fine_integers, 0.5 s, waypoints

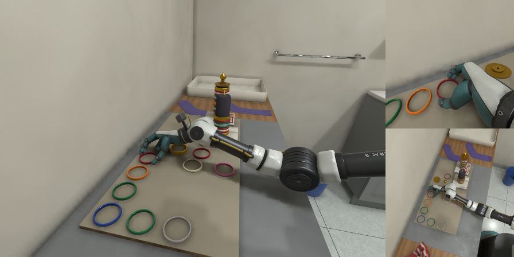R 808 -384 26, 54 52 -66, 75 -66 10, 64, tips 19 6 124, 24 84 126, 7 86 125, -10 40 61, -21 39 55. Base. Camera 577 180 438, 11 -88 -45, -99 -14 2
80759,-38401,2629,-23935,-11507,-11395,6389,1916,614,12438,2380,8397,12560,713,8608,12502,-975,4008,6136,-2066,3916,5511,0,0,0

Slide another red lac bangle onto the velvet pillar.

80914,-38223,3479,-24018,-11474,-11332,4821,1540,1094,12437,2380,8496,12560,628,8232,12512,-971,4114,6018,-2089,4018,5545,14,9,-2
